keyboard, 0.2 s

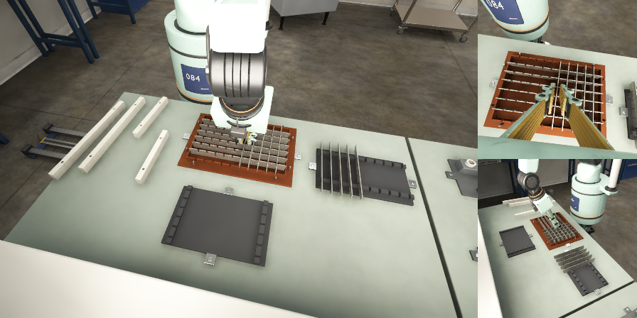R 35 527 489, 8 91 42, 98 0 -20, 13. Camera 581, 2 79 61, 100 -3 0

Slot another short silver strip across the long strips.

> d16 r19 s5
